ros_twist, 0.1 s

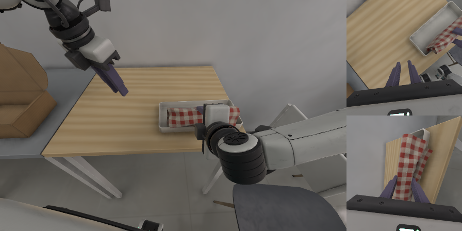R 470 -10 94, 80 21 -55, -54 -14 -83, 48. L 454 258 179, 28 -8 -96, -30 -95 -1, 26. Base. Camera 148 17 433, 67 14 -73, 21 -98 0

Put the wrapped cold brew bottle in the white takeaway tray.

right_twist: {linear: {x: 0.133, y: 0.038, z: -0.048}, angular: {x: 0.00, y: 0.00, z: 0.00}}
right_gripper: {position: 0.036}
left_twist: {linear: {x: 0.000, y: 0.000, z: 0.000}, angular: {x: 0.00, y: 0.00, z: 0.00}}
left_gripper: {position: 0.026}
cmd_vel: {linear: {x: 0.000, y: 0.000}, angular: {z: 0.00}}
